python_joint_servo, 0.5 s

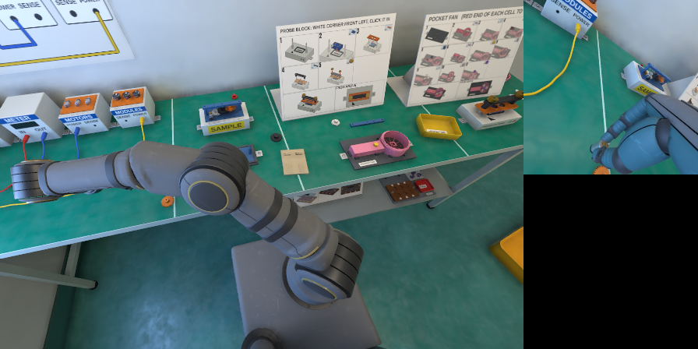R joints -47 47 31 62 -57 91 115, 374 411 90, 0 0 -100, 81 -59 0, 1, tips 13 30 105, 13 49 105, 6 37 55. Torso joints 442. Base. Camera 7 144 600, 52 -13 -84, -23 -97 0
arm.servo_j([-0.826, 0.818, 0.541, 1.086, -0.995, 1.595, 2.007])
arm.gripper.move(0.001)
arm.move_thumb(0.013, 0.030, 0.105)
arm.move_index(0.013, 0.049, 0.105)
arm.move_middle(0.006, 0.037, 0.055)
torso.move(0.442)
base.move(0.000, 0.000, 0.000)

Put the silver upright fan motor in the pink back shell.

arm.servo_j([-0.823, 0.814, 0.541, 1.092, -0.994, 1.593, 2.009])
arm.gripper.move(0.000)
arm.move_thumb(0.014, 0.037, 0.103)
arm.move_index(0.014, 0.043, 0.103)
arm.move_middle(0.005, 0.037, 0.055)
base.move(0.000, -0.019, 0.000)
